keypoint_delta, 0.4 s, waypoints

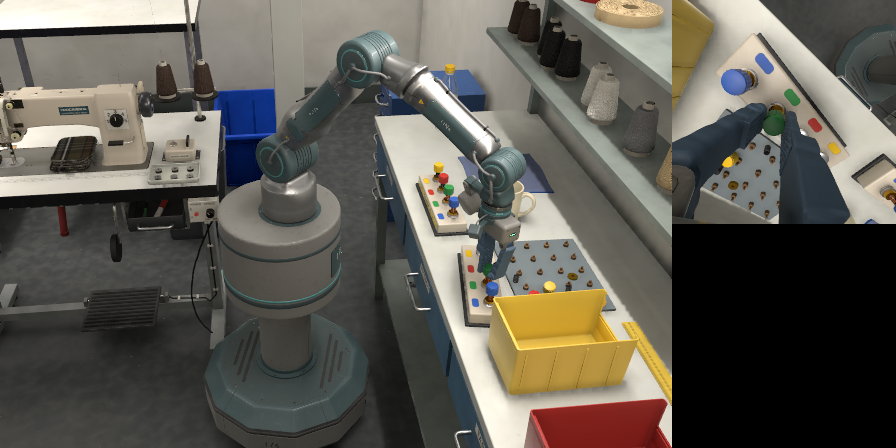R 332 944 1222, -1 100 0, -48 0 88, 23. Camera 1025, 0 56 83, 100 0 0

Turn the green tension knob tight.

R510501501465499506538500492
